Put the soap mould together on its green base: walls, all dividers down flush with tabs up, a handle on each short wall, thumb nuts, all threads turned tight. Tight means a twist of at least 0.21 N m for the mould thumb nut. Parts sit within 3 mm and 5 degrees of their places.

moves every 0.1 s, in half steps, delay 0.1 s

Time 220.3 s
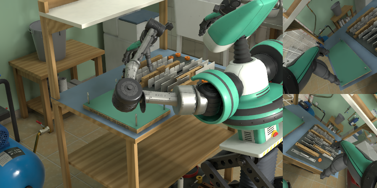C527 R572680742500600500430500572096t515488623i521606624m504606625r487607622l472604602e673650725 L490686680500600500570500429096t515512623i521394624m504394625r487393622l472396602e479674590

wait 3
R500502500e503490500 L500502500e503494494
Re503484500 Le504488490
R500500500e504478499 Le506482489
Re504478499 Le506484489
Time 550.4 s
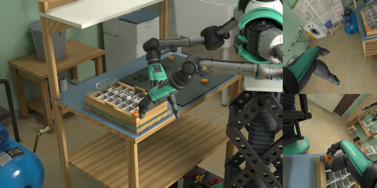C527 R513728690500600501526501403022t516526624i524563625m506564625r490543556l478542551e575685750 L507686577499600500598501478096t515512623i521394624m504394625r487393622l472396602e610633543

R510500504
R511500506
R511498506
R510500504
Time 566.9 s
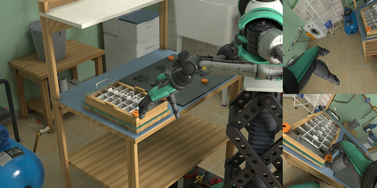C527 R515731690500600500423500564025t515527624i524566625m506568626r491540561l479540555e594703733 L506687576499600500598501478096t515512623i521394624m504394625r487393622l472396602e610633543

R501500504501382499500i500502500
R503498503500376500500e510458617
R500498500499374499500i500501500r500500502l500500501
R499498499499376499500t500499500i500501500m500501499l500500502
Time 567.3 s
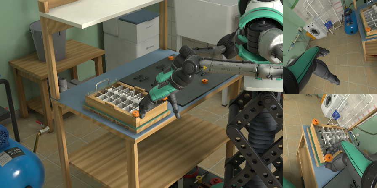C527 R516731691501600502401501489029t515525624i524568625m506569626r491540561l479540555e596698752 L507686577499600500598501478096t515512623i521394624m504394625r487393622l472396602e610633543

R499498499497378500500r500500502
R499498501496380499500i500501500r500500502l500500502
R499498504496382499500r500500502
R499496501496382499500t500504500i500496500m500497500r499500503l500499502
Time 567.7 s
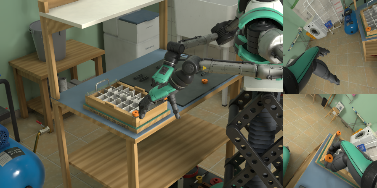C527 R516732691501600503444503417030t515524624i524569625m506570625r491540564l479540558e591686766 L507686577499600500598501478096t515512623i521394624m504394625r487393622l472396602e610633543

R499496499497378500500t500505500i500495500m500495500
R497496497497386500500t500505500i500495500
R499496496496428499500t499500500i500499500m500498500
R500496497497472497500t499505498i500498499r500501499
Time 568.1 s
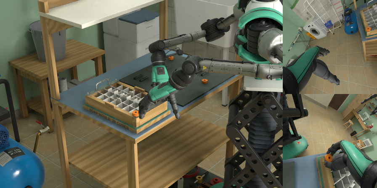C527 R516731691500600502520502402024t516526625i524565626m506566625r490540566l478539559e577680761 L507686577499600500598501478096t515512623i521394624m504394625r487393622l472396602e610633543

Rt499511497i499497499m500498499r500500497l501501498
Rt499514496i499495498m500496498
R499498499500510500500r500500497l501500497
R499500499501552501500t500512497i499495499r500500497l500500498
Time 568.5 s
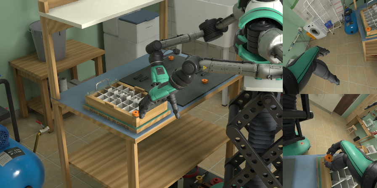C527 R516731691501600501524501403023t516527624i524564625m506565625r490540564l479540557e575679759 L507686577499600499598501478096t515512623i521394624m504394625r487393622l472396602e610633543

R497500500503596503500r500500497l500500498
R499498501500616503500i499495499r500500497l500500498
R499498501499614501500r500501497l501501498
R497500500499612501500e557534506
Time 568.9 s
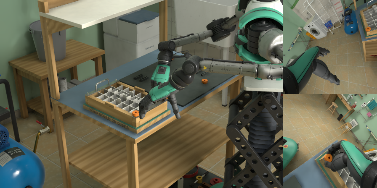C527 R516731691500600502460502408022t516528624i524565625m506566625r490540560l479540554e585682766 L507686577499600500598501478096t515512623i521394624m504394625r487393622l472396602e610633543

R497500500499612501500r500501497l500501498
R497500500500616503500
R497500500501622501500
R499500501501626501500r500501499l500501499
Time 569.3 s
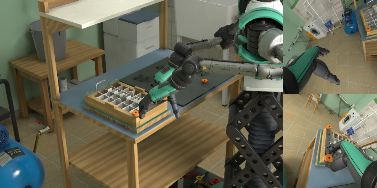C527 R516731691500600501406500465022t515527624i524564625m506566625r490541557l478541552e595690764 L507686577499600500598501478096t515512623i521394624m504394625r487393622l472396602e610633543

R499500501503626500500t501511498
R499500501503626500500t500505499i500498499m500498499
R499498501501622499500t500500499i500501500m500501500r500499500l500499501e470522377
R501500501501554499500t500499500
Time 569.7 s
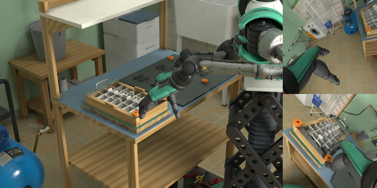C527 R515731691499600500414499551023t515526625i524564625m506566625r490542557l478542551e595701742 L507686577499600500598501478096t515512623i521394624m504394625r487393622l472396602e610633543

R500500500504460499500t501499500i500502500m500502500
R500502503504396499500t501499500i500503500m500502500
R503500503501378499500t500499500e514462619
R503500503500374497500
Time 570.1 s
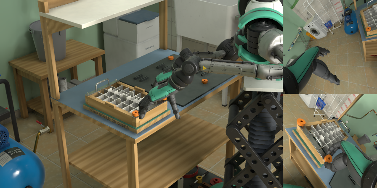C527 R515731691500600502403499523029t516524624i524567625m506568625r490541557l478541552e595701744 L507686577499600500598501478096t515512623i521394624m504394625r487393622l472396602e610633543

R501500499500374497500
R500500497499376499500i500501500r500500503l500500502
R500500500499380499500m500501500r500499504
R500500503497382497500i500501500r500500507l501498503
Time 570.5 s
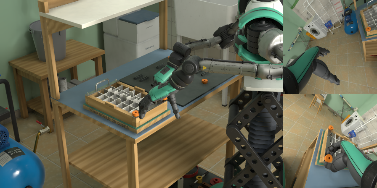C527 R515731691500600503420502440030t515524624i524568625m506569625r490540559l478541553e594690764 L507686577499600500598501478096t515512623i521394624m504394625r487393622l472396602e610633543

R500498503497384497500i500501500r500500505l501498503
R499498501496384499500t500506500i500496500m500496500r500500505l501499505
R499498499497380497500
R500496497497420497500t500505500i500496500m500496500
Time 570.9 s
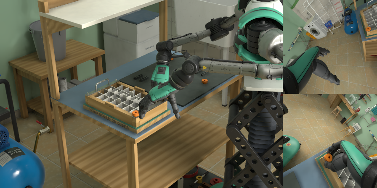C527 R515732691499600502489502401026t515527625i524567625m506567625r490540566l479539558e583680766 L507686577499600499598501478096t515512623i521394624m504394625r487393622l472396602e610633543

R500498497499510499500t499502499i500499500m501500500
R501500499500586500500t499508498i499498499m500499499r500501498l500500499
R503500500499616501500t500512497i499496499m500497499r500500497l500500497e575534532
R503498500497618503500t502512497r500500497l501500497e574546508
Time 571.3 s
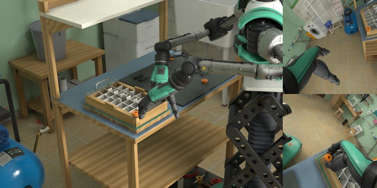C527 R515732691500600503484503401025t514527624i524567625m507566625r490540566l479539559e582680765 L506687577499600500598500478096t515512623i521394624m504394625r487393622l472396602e610633543

R500498497499618501500t503512497i499494499m500496499r500500497
R499498496499618501500m500495498r500500497l501501498
R499498496499622501500t504511497i499493498r500500497l500500498
R499498499501624501500t504512497m500496499r500500497l500500498
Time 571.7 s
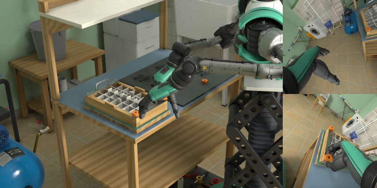C527 R515731691500600501411501455023t513528624i524566625m506565624r490540561l479540555e594689764 L507686577499600500598501478096t515512623i521394624m504394625r487393622l472396602e610633543

R499498499501626501500i499495498r500500497l500500498
R499498499501626501500t503508498i499497499m500498499r500500499
R497498497503626500500t500502500i500499500m500500499r500500501l500500501
R499498496503596500500t499500500i500501500m500501500
